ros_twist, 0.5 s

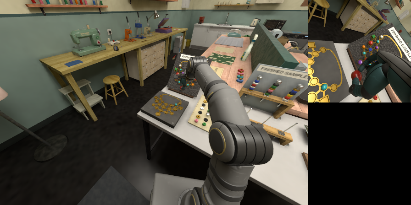R 584 76 167, 0 0 -100, 100 8 0, 10, tips 15 23 91, 16 53 92, 5 38 53. Base. Head 8 42. Camera 40 172 528, 73 10 -68, 14 -99 0

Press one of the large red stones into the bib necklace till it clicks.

twist: {linear: {x: 0.000, y: -0.001, z: 0.000}, angular: {x: 0.00, y: 0.00, z: 0.00}}
gripper: {position: 0.000}
thumb: {thumb_x: 0.000, thumb_y: 0.000, thumb_z: 0.000}
index: {index_x: 0.000, index_y: 0.000, index_z: 0.000}
middle: {middle_x: 0.000, middle_y: 0.000, middle_z: 0.000}
cmd_vel: {linear: {x: 0.009, y: 0.101}, angular: {z: 0.148}}
head: {pan: 0.00, tilt: 0.00}
